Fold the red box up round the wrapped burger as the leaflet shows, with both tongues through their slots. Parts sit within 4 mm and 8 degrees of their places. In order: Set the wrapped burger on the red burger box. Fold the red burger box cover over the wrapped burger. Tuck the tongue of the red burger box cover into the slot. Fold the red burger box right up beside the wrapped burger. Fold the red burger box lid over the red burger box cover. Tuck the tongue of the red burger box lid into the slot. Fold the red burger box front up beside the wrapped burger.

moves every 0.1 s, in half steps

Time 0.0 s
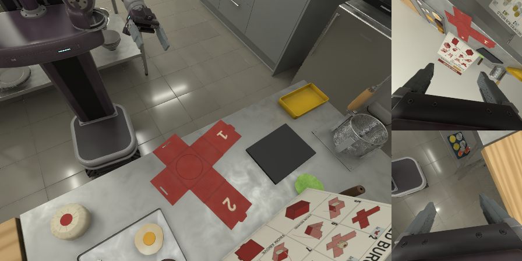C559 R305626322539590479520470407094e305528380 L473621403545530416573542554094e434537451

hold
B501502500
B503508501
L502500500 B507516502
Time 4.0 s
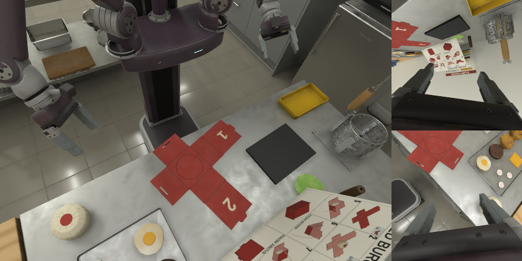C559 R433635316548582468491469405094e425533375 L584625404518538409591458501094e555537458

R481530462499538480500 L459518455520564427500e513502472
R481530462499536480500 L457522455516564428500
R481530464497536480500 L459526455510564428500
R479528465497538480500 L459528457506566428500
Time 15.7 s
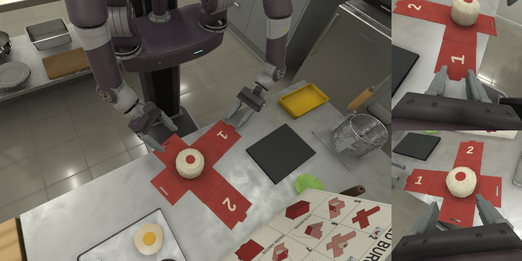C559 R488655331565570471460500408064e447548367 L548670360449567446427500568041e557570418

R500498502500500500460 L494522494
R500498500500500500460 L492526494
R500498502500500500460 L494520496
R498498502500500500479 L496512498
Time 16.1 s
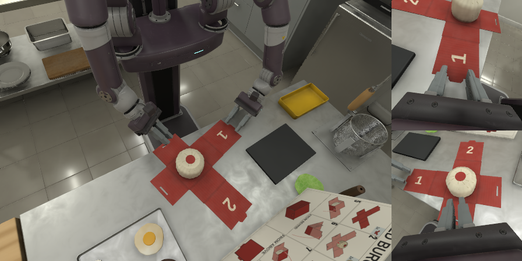C559 R488655331565570471460500408000e447548367 L547675359449567446427500568041e558574415

L498508502
L500506502
L500504502
L500502502
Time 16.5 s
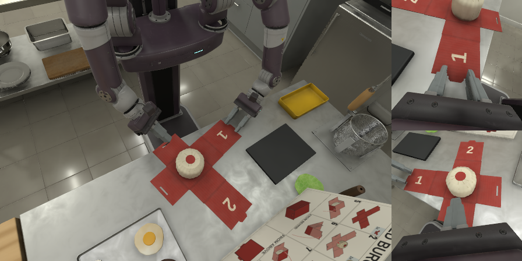C559 R488655331565570471460500408000e447548367 L547676359449567446427500568041e558575415

L500504502
hold
hold
L500504502500500500497
hold
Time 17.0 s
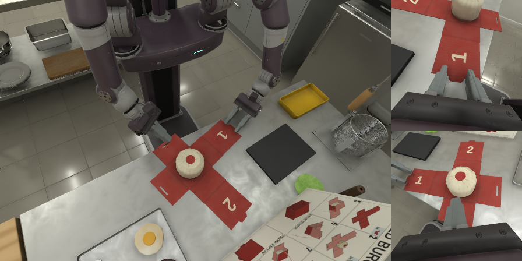C559 R488655331565570471460500408000e447548367 L547676359449566445427501568038e558576415

hold
L498504502502500500497
hold
L496504502502500502497
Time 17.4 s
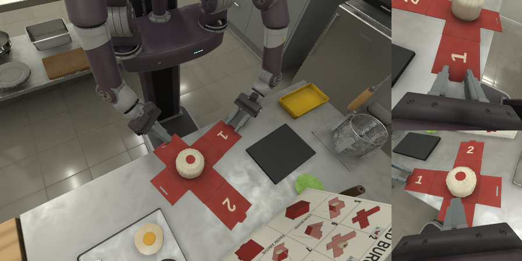C559 R488655331565570471460500408000e447548367 L547676359449566445427501568034e558576415

hold
L496504504502500500500
L496496504
L498482504
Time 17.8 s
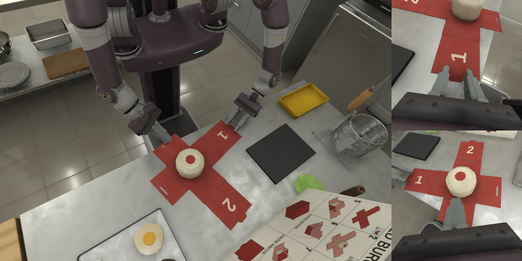C559 R488655331565570471460500408000e447548367 L547675359449567445427500568034e558575415

R500498502 L498460500
L494440498
L488424490
L479412481502500498500
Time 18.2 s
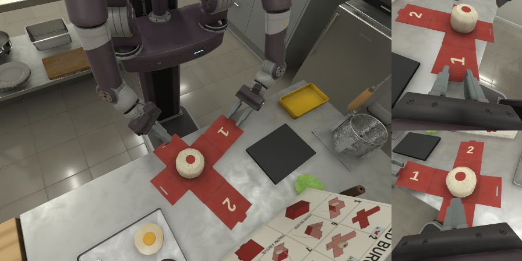C559 R488655331565570471460500408000e447548367 L545662357450567445427500568034e554566418

L471406471504502498500
L463408461504502498500
L455416453504500498500
L447424445504500498500
